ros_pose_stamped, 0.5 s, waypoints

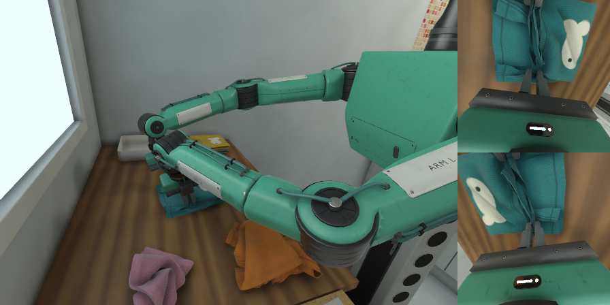R 717 -158 810, -28 -2 -96, 90 34 -27, 6. L 658 -45 813, -18 -28 -94, -92 -28 26, 11. Base. Camera 642 512 1227, -15 -90 -41, -99 13 8
right_pose: {position: {x: 0.7169, y: -0.1582, z: 0.8101}, orientation: {x: -0.569, y: -0.810, z: 0.088, w: 0.111}}
right_gripper: {position: 0.0061}
left_pose: {position: {x: 0.6585, y: -0.0445, z: 0.8126}, orientation: {x: 0.800, y: -0.575, z: 0.010, w: 0.169}}
left_gripper: {position: 0.0106}
base: {forward: 0.0000, left: 0.0000, turn_left: 0.000}

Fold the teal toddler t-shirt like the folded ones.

right_pose: {position: {x: 0.7189, y: -0.1574, z: 0.8097}, orientation: {x: -0.573, y: -0.811, z: 0.062, w: 0.096}}
right_gripper: {position: 0.0147}
left_pose: {position: {x: 0.6606, y: -0.0443, z: 0.8129}, orientation: {x: 0.801, y: -0.579, z: 0.024, w: 0.148}}
left_gripper: {position: 0.0149}
base: {forward: -0.0001, left: 0.0001, turn_left: 0.000}
